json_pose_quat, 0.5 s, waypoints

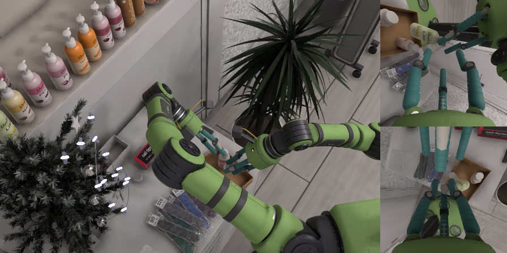R 340 285 848, 5 66 -75, 100 1 7, 25. L 370 331 879, -57 -57 -59, -11 -66 75, 56. Camera -92 440 1891, 49 -5 -87, -15 -99 -3
{"right": {"position": [0.340, 0.285, 0.848], "rotation": [0.225, -0.650, -0.675, -0.269], "gripper": 0.025}, "left": {"position": [0.370, 0.331, 0.879], "rotation": [0.378, 0.874, -0.171, -0.254], "gripper": 0.056}}

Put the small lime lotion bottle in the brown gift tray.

{"right": {"position": [0.382, 0.283, 0.817], "rotation": [0.376, -0.721, -0.561, -0.156], "gripper": 0.014}, "left": {"position": [0.368, 0.333, 0.880], "rotation": [0.378, 0.873, -0.171, -0.257]}}
